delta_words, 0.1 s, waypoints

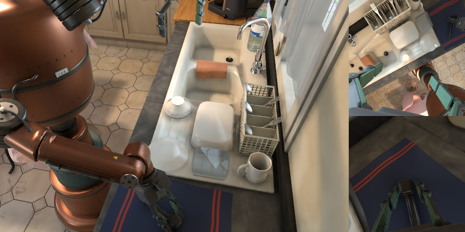R -9 866 351, 39 86 -33, -65 0 -76, 50. L 22 465 854, 0 100 0, -83 0 -56, 138. Camera 882, 0 73 69, 100 0 0

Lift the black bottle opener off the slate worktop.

R right 0 tipaway 0 close 48 L right 0
